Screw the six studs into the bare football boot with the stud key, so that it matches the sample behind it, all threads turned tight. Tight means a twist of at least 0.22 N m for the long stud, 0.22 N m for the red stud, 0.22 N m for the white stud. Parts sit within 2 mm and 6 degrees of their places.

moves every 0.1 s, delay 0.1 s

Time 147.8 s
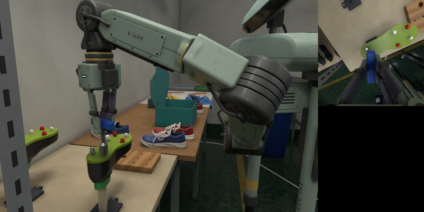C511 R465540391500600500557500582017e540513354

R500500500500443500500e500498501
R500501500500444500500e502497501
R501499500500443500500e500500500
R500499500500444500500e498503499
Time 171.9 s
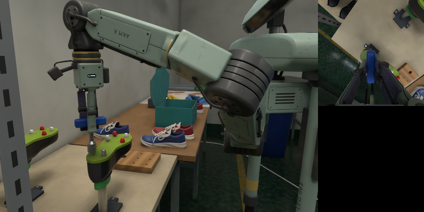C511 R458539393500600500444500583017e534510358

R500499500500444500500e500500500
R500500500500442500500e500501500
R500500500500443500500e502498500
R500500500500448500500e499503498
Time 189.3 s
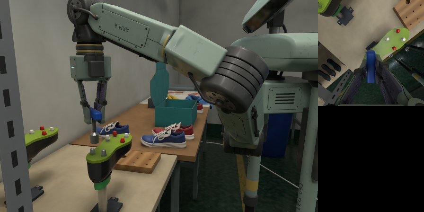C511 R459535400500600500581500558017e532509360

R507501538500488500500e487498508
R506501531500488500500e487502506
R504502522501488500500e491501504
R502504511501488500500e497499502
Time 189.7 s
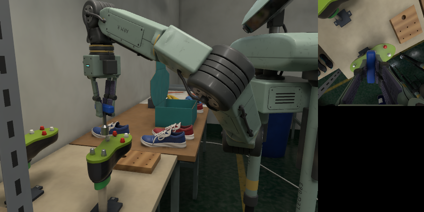C511 R462535415499600499570501572017e527509363

R501505503500485500500e497504499
R500504500501469500500e498504498
R499503499501453500500e500501499
R500502499500445500500e500501499
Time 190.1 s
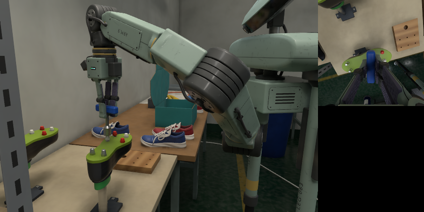C511 R462537418500600500546500589017e525510363

R500502500500444500500e499502499
R500502500500443500500e500500500
R500502500500443500500e501499500
R500501500500443500500e500502499
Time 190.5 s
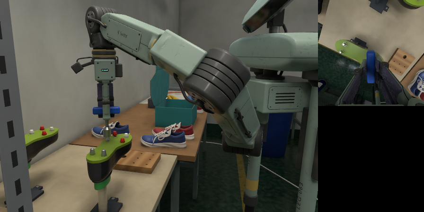C511 R462538418500600500466500594017e525510363

R500502500501447500500e500502499
R500505500501466500500e497506497
R500506500500486500500e495509496
R500504500e496507498
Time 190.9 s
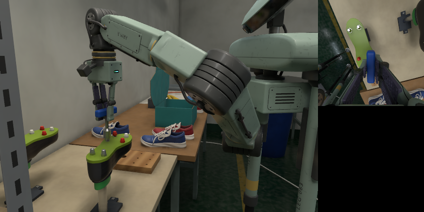C511 R462539418500600501414499550017e525511362

hold
hold
hold
R500500500500523500500
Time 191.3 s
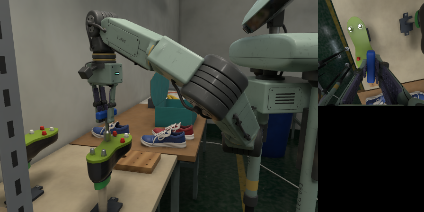C511 R462540418500600500413500548017e524513361

R500500500500546500500
R500501500500556500500e486518497
R500501500500557500500e493509499
R500500500500557500500e497503500
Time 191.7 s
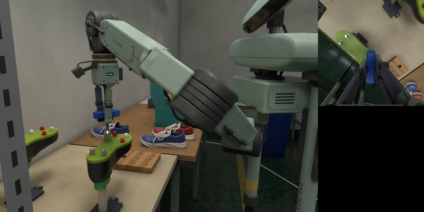C511 R462540418500600500458500591017e520519360

R500500500500557500500e499501500
R500500500500557500500e500501499
R500500500500556501500e500500500
R500500500500556500500e502498500
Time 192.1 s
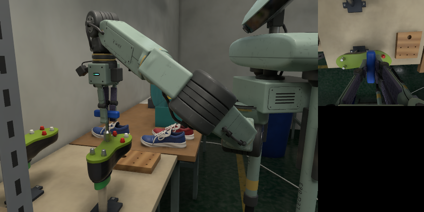C511 R462540418500600500539500592017e519519360

R500500500500557500500e503497500
R500500500500557500500e499501500
R500500500500557500500e499501500
R500500500500558500500e500499500
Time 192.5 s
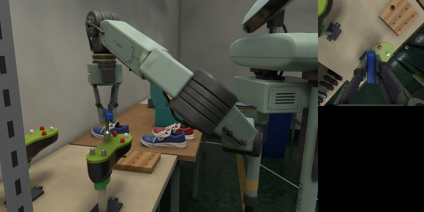C511 R462540418500600500594500534017e519519360

R500500500500557500500e500500500
R500500500500556500500e500501500
R500500500500557500500e499501500
R500500500500556500500e499501500
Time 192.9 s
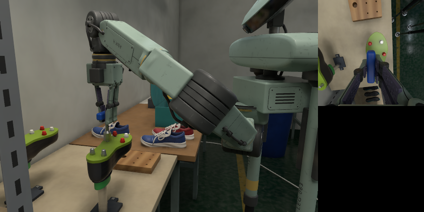C511 R462541418500600500588500453017e519519360

R500500500500557500500e500500500
R500500500500558500500e503497500
R500500500500554500500e498502500
R500500501500541500500e498502500
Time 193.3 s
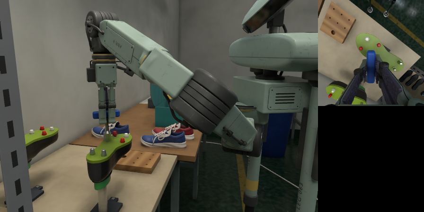C511 R462541418500600500525500403017e519519360

R500500501500524500500e503496501
R500497500500506500500
R500495500500491500500
R500495500500470500500
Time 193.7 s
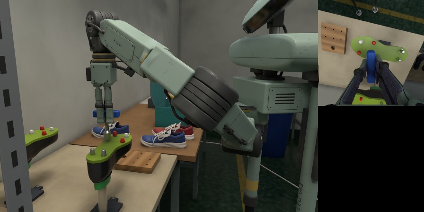C511 R462540418500600500498500400017e520518361

R500498500500453500500
R500499500500445500500
R500500500500444501500e509489502
R500500500500442501500e502499499
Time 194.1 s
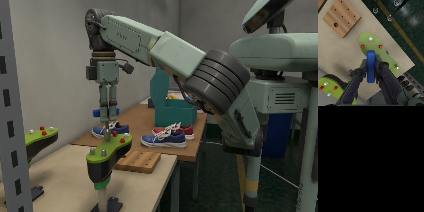C511 R462539418500600500561500421017e525511362

R500500500501444500500e500501499
R500500500501443500500e501499500
R500499500500443500500e499501500
R500500500500443500500e496504499
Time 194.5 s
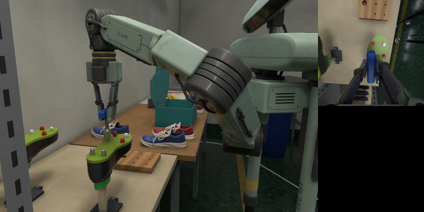C511 R462539418500600500600500492017e526510362

R500500500500443500500e497504499
R500500500500443500500e502497501
R500499500500443500500e502497501
R500499500500442500500e499502499
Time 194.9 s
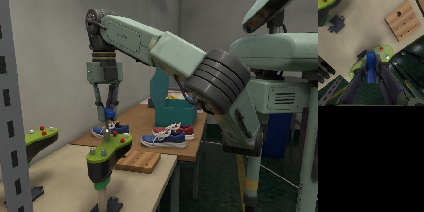C511 R462539418500600500573500569017e526510362

R500500500501443500500e497504499
R500500500500444500500e500500500
R500499500500443500500e501498501
R500499500500443500500e500500500
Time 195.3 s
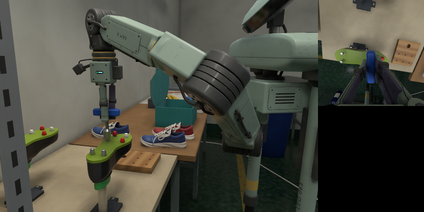C511 R462539418500600500498500600017e525511362

R500500500500442500500e499502499
R500500500500443500500e501499500
R500500500500448500500e501500500
R500502500500466500500e497505498
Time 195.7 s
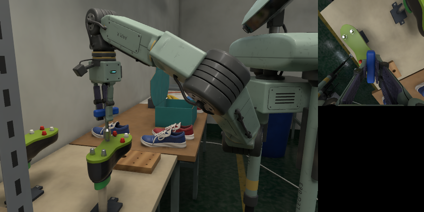C511 R462539418500600500425500566017e525511362

R500505500e494510496
R500505500500498500500e496508497
R500502500
hold
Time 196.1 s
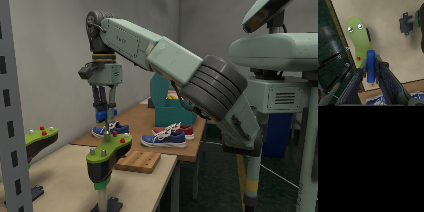C511 R462541418500600500413500549017e524513361

R500499500500500500500
R500500500500504500500
R500500500500523500500
R500500500500544500500
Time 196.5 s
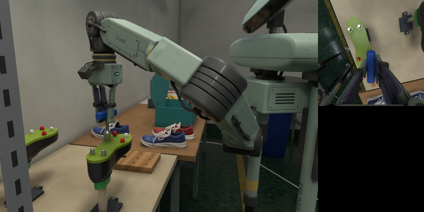C511 R462540418500600500416500554017e524514361

R500500500500554500500e487517497
R500501500500556500500e493509499
R500501500500556500500e499502499
R500500500500557500500e502498500
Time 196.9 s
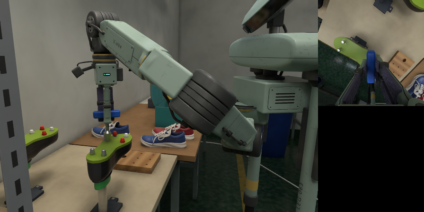C511 R462541418500600500478500597017e519519360

R500500500500557500500e499501500
R500500500500556500500e498503500
R500500500500557500500e500499500
R500500500500556500500e503497500
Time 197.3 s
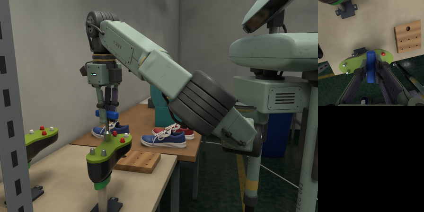C511 R462541418500600500557500582017e519520360

R500500500500557500500e499501500
R499500500500556500500e499502500
R499500500500557500500e500499500
R500500500500558500500e501499500
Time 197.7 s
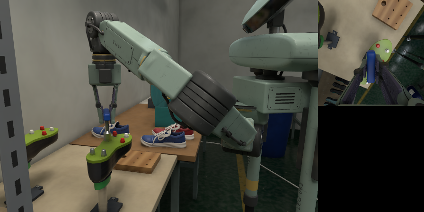C511 R462541418500600500599500513017e519520360

R500500500500557501500e500500500
R500500500500557500500e500501500
R500500500500557500500e499501500
R500500500500556500500e499501500
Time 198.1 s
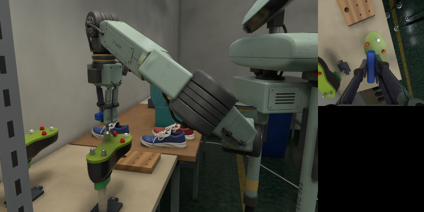C511 R462541418500600500577500436017e519520360

R500500500500557500500e495507499
R500500500500554500500e494507500
R500500501500541500500e496504500
R500500500500524500500
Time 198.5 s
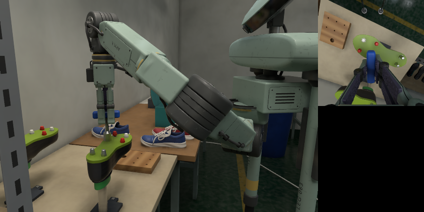C511 R462541418500600500508500400017e517522360

R500497500500506500500e502497501
R500495500500491500500
R500495500500470501500
R500498500500453501500
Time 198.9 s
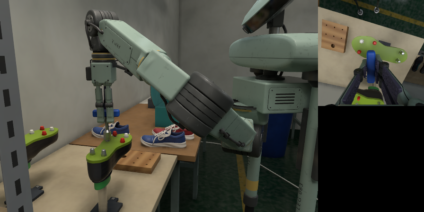C511 R462540418500600500506500400017e518521361

R500500500501445500500e521473504
R500499500501443500500e515480504
R500499500500443500500e507491502
R500500500500443500500e502497501
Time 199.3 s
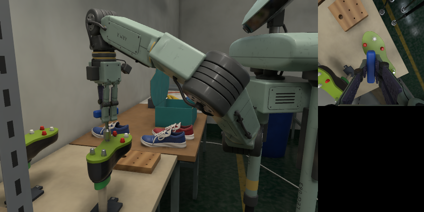C511 R462539418500600500577500436017e525511362

R500500500500444500500e500500500
R500499500501444500500e499502499
R500499500501444500500e500500500
R500500500500444500500e501499500
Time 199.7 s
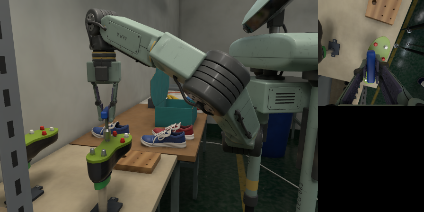C511 R462539418500600501599500513017e525511362

R500500500500443500500e499500500
R500500500500444500500e499501500
R500500500500444500500e500500501
R500499500500443500500e501499501
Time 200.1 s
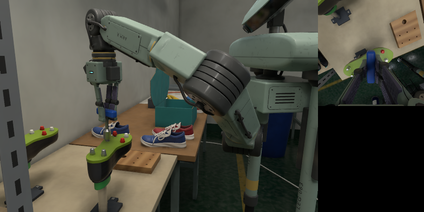C511 R462539418500600500557500582017e525511362

R500499500500443500500e500500500
R500500500500444500500e499501499
R500500500500443500500e501499500
R501499500500442500500e500500500
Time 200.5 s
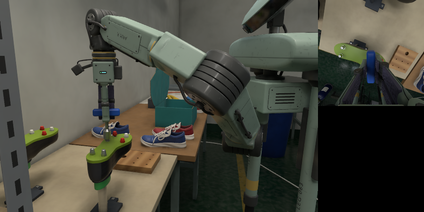C511 R462539418500600500478500597017e525511362

R501499500500442500500e500500500
R500500500501447500500e499501499
R500503500501467500500
R500505500500487500500
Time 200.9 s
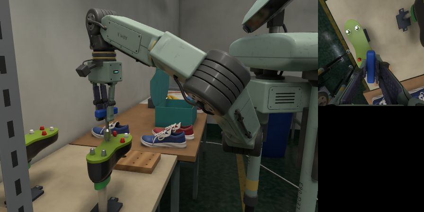C511 R462539418500600500415499553017e525511362

R500504500
hold
hold
hold
R500500500500521500500
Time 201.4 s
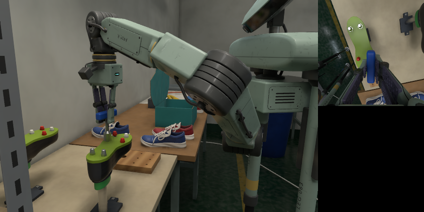C511 R462541418500600500413500549017e526511362

R500500500500543500500e483523495
R500501500500552500500
R500501500500553500500e489515498
R500501500500552500500e496506499
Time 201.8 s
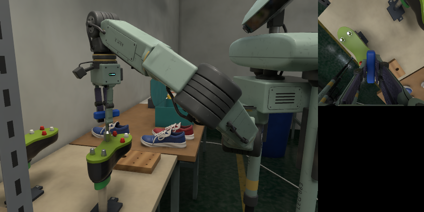C511 R462541418500600500447500585017e520518360

R500500500500552500500e498502500
R500500500500553500500e499501500
R500500500500554500500e500500500
R500500500500552500500e501499500
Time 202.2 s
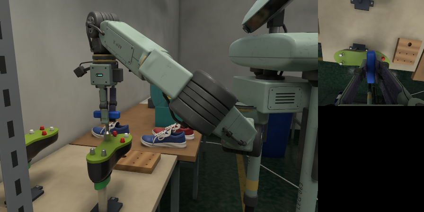C511 R462541418500600500522500598017e519520360

R499500500500553500500e501499500
R499500500500553500500e500500500
R500500500500554500500e500500500
R500500500500553500500e501499500
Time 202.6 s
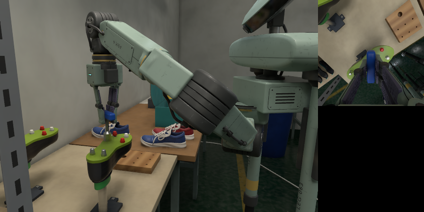C511 R462541418500600500584500554017e519519360

R500500500500554501500e498503500
R500500500500554500500e499501500
R500500500500553500500e502497500
R500500500500552500500e500500500
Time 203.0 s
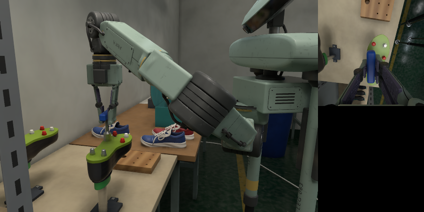C511 R462541418500600500598500479017e519520360

R500500500500553501500e500500500
R499500500500554500500e502498500
R500500500500553500500e499500500
R500500500500553500500e500500500
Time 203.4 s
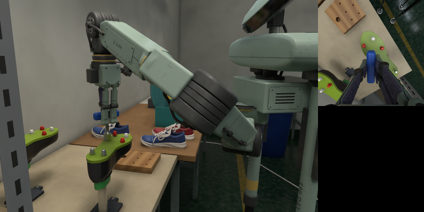C511 R462541418500600500555500416017e520519360

R500500500500550500500e497503500
R500500500500538500500e499501500
R500500501500524500500e503496501
R500500501500511500500
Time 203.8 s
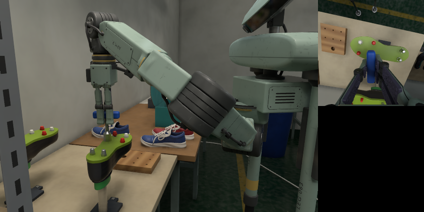C511 R462541418500600500489500401017e519520360

hold
R500500500
hold
R500499500
R500497500500495500500
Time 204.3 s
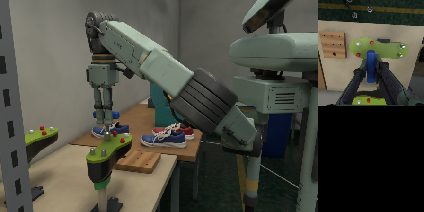C511 R462541418500600500480500402017e520519360

R500495500500488500500
R500495500500471501500e512483503
R500498500500455501500e518476504
R500499500500446500500e514482504
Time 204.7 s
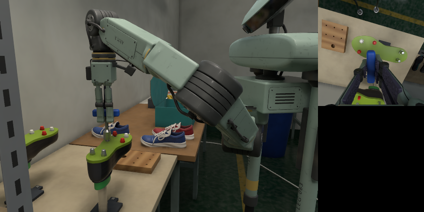C511 R462540418500600500510500400017e522516361

R500500500501445500500e507492502
R500500500501445500500e502499500
R500500500500445500500e499502499
R500499500500446500500e498503499
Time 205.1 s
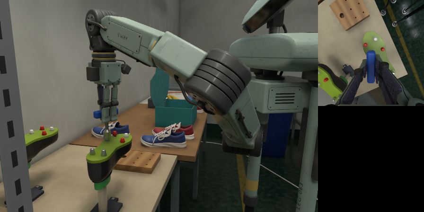C511 R462540418500600500579500438017e526511362

R500500500500447500500e502497501
R500500500500446500500e502497501
R500499500500445500500e500500500
R500500500501445500500e500500500
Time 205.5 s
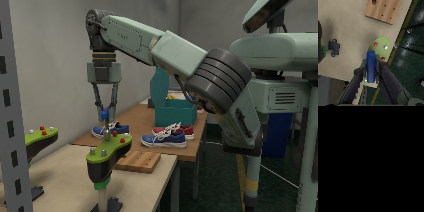C511 R462539418500600500599500513017e526510362

R500500500500446500500e501500500
R500500500500445500500e499502499
R500499500500445500500e498503499
R500499500500446500500e500500500
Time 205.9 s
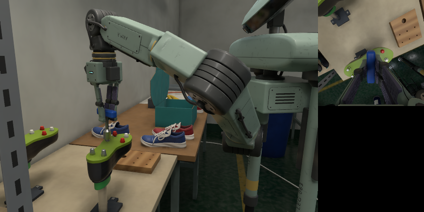C511 R462539418500600500559500580017e526511362

R500499500500445500500e501499500
R500500500500445500500e499501499
R500500500500445500500e502499500
R500500500500445500500e503497501
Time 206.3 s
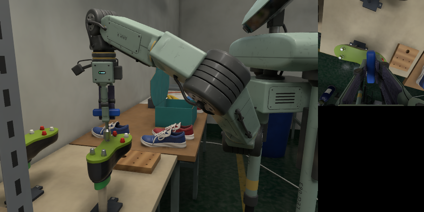C511 R462539418500600500482500598017e525511362

R501499500500446500500e501500500
R500500500501446500500e499502499
R500500500501445500500e500501499
R500500500500446500500e500499500
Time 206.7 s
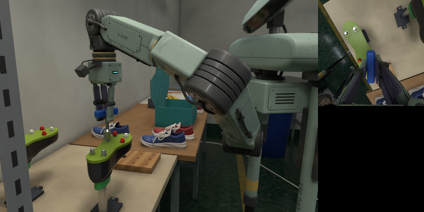C511 R462539418500600500417500556017e526510362

R500499500500445500500e498501500
R500500500500446500500e504494502
R500500500500450500500
R500502500500467500500
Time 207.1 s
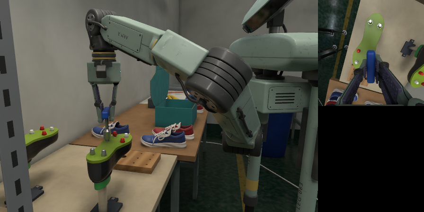C511 R462539418500600500402500480017e526510362

R500504500500487500500
R500505500
R500502500
hold
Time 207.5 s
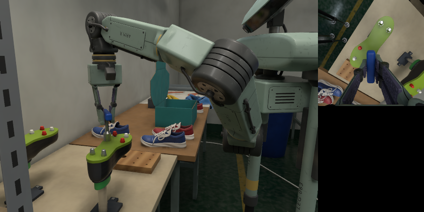C511 R462541418500600500408500461017e529506364

hold
R500500500500522500500e490514495
R500500500500544500500
R500500500500553500500
R500500500500553500500
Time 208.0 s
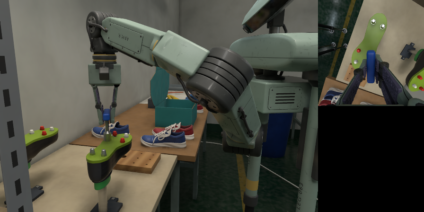C511 R462541418500600500400500492017e526511362

R500500500500555500500
R500501500500555500500e489514498
R500501500500555500500e496505499
R500500500500554500500e500501500
